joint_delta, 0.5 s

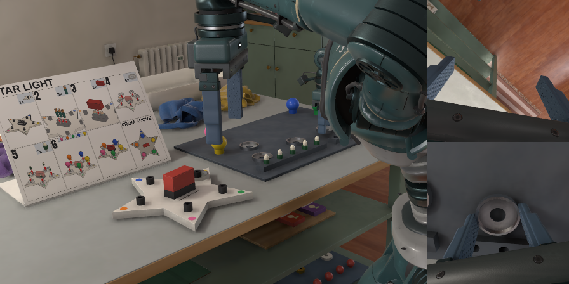R joints 59 113 -91 100 -81 59 -1, 205 -613 34, 1 0 -100, -27 -96 0, 54. L joints 10 114 23 127 -50 100 -137, 269 318 329, 0 0 -100, 0 100 0, 110. Torso joints 414. Base. Camera 71 1070 562, 26 -91 -32, -96 -26 -5

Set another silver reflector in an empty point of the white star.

R504557622648483581620491 L499500500500499499500500 B500500500
